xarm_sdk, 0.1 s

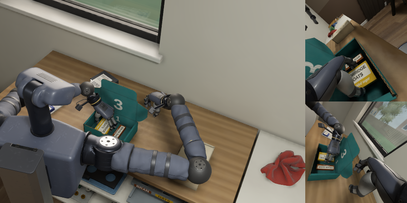R 449 -322 1007, 15 14 -98, 72 67 21, 45, tips 15 17 124, 24 77 125, 6 77 125, -10 40 66, -21 39 59. L 461 -94 815, 2 0 -100, 24 97 0, 65, tips 15 -4 125, 24 -84 126, 6 -84 125, -10 -42 56, -22 -42 51. Base. Camera -668 -455 2160, 71 8 -70, 20 -98 8
right.set_servo_cartesian([449.4, -321.8, 1006.8, 168.0, 0.0, 132.9])
right.set_gripper_position(398)
right.move_thumb(14.5, 16.9, 124.3)
right.move_index(23.5, 76.9, 125.4)
right.move_middle(6.3, 76.8, 125.2)
right.move_ring(-10.0, 40.5, 66.2)
right.move_little(-21.4, 39.3, 59.5)
left.set_servo_cartesian([461.1, -94.1, 814.5, 179.9, 1.1, 166.1])
left.set_gripper_position(577)
left.move_thumb(15.2, -4.1, 124.6)
left.move_index(23.6, -84.4, 125.7)
left.move_middle(6.1, -84.1, 125.2)
left.move_ring(-10.5, -42.1, 56.1)
left.move_little(-22.1, -41.7, 50.7)
base.move(0.0, 0.0, 0.0)

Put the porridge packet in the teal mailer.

right.set_servo_cartesian([449.2, -321.3, 1007.1, 168.0, 0.0, 132.9])
right.set_gripper_position(400)
right.move_thumb(14.7, 16.7, 124.3)
right.move_middle(6.3, 77.2, 125.2)
right.move_ring(-10.3, 40.5, 66.6)
right.move_little(-20.5, 39.3, 59.6)
left.set_servo_cartesian([460.9, -94.2, 801.4, 180.0, 0.1, 166.1])
left.set_gripper_position(448)
left.move_thumb(14.2, -13.1, 124.6)
left.move_index(23.6, -80.4, 124.7)
left.move_middle(6.1, -79.1, 124.2)
left.move_ring(-10.7, -42.3, 56.0)
left.move_little(-21.8, -41.7, 50.5)
base.move(-0.1, 0.0, 0.0)
